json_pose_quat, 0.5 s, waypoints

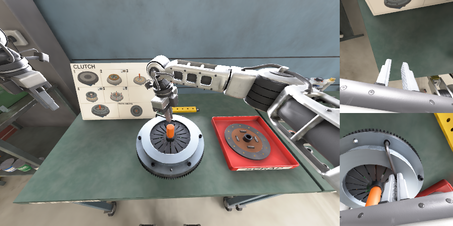R 448 3 139, -7 -15 -99, 88 -47 1, 5. L 420 419 233, -1 0 -100, -34 -94 1, 24. Base. Head 0 45. Camera 122 0 493, 71 0 -71, 0 -100 0
{"right": {"position": [0.448, 0.003, 0.139], "rotation": [0.045, 0.854, 0.513, -0.068], "gripper": 0.005}, "left": {"position": [0.420, 0.419, 0.233], "rotation": [0.003, 0.985, -0.175, -0.002], "gripper": 0.024}, "base": [0.000, 0.000, 0.000], "head": [0.001, 0.786]}

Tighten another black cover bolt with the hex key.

{"right": {"position": [0.411, 0.050, 0.137], "rotation": [0.005, 0.991, 0.103, -0.080], "gripper": 0.000}, "left": {"position": [0.419, 0.419, 0.233]}}
